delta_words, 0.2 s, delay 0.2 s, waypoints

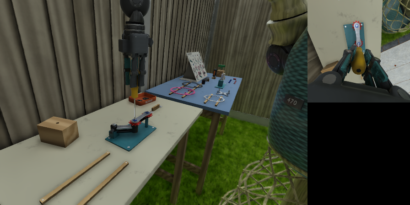R -58 136 527, 1 100 0, 58 0 -81, 24. Camera 369, 2 38 93, 100 -6 0

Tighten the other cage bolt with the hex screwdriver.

R left 1 up 4 ccw 25 close 24
